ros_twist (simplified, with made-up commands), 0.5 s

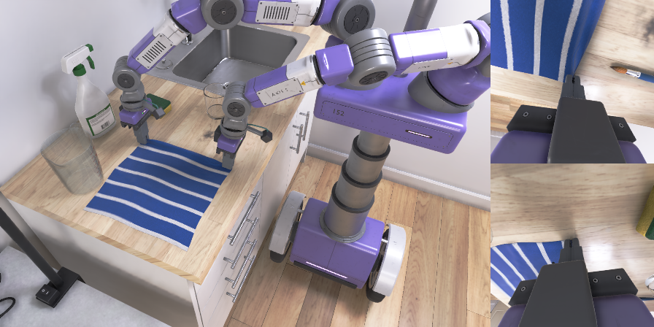R 358 -643 19, 4 -1 -100, -100 -7 -4, 3. L 345 -363 22, 5 -12 -99, -100 -7 -4, 3. Camera 951 -49 766, -62 -27 -74, -41 91 1

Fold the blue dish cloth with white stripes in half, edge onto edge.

right_twist: {linear: {x: -0.003, y: 0.013, z: 0.069}, angular: {x: -0.01, y: -0.01, z: 0.00}}
right_gripper: {position: 0.006}
left_twist: {linear: {x: -0.004, y: 0.012, z: 0.067}, angular: {x: -0.02, y: -0.01, z: 0.00}}
left_gripper: {position: 0.006}
